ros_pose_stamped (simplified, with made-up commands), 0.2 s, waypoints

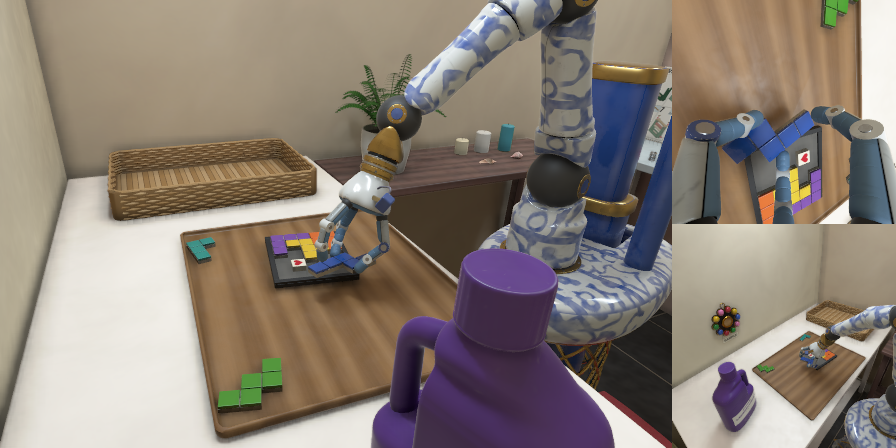R 486 -158 84, 47 -1 -88, 43 -87 24, 63, tips 0 -35 146, 37 21 146, -36 19 147. Camera 962 347 471, -61 -67 -42, -75 67 2
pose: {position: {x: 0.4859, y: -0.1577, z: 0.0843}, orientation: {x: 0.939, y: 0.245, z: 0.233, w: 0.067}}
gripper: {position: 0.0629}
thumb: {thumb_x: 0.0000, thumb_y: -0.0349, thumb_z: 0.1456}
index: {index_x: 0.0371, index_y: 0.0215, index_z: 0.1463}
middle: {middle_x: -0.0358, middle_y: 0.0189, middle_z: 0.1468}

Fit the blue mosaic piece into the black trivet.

pose: {position: {x: 0.4877, y: -0.1745, z: 0.0840}, orientation: {x: 0.915, y: 0.321, z: 0.238, w: 0.048}}
gripper: {position: 0.0474}
thumb: {thumb_x: 0.0000, thumb_y: -0.0265, thumb_z: 0.1433}
index: {index_x: 0.0371, index_y: 0.0210, index_z: 0.1464}
middle: {middle_x: -0.0280, middle_y: 0.0089, middle_z: 0.1444}
